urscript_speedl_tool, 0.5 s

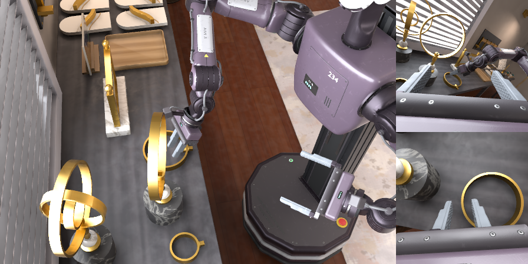R -65 1116 754, -42 87 -25, -39 7 92, 34. L 242 865 504, -86 8 50, 43 -42 80, 110. Camera 1223, 1 81 59, 100 -1 0

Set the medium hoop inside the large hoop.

speedl(in_tool([0.027, -0.011, 0.067, -0.54, 0.01, 0.69]), a=5) # right
rq_move(176) # right
speedl(in_tool([0.000, -0.001, 0.000, 0.00, 0.00, 0.00]), a=5) # left
rq_move(0) # left
